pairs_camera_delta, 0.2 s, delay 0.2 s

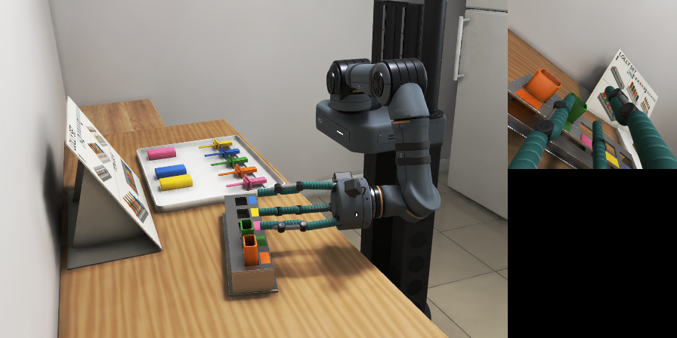R 23 80 1025, -100 7 -1, -7 -94 -33, 58. Base. Camera 568, -4 -93 -37

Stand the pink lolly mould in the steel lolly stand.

position x=-13 y=-43 z=+63 rotation rx=-11.2 ry=+13.1 rz=+2.8 grip=+14 | base forward=+0 left=+0 turn_left=+0.0
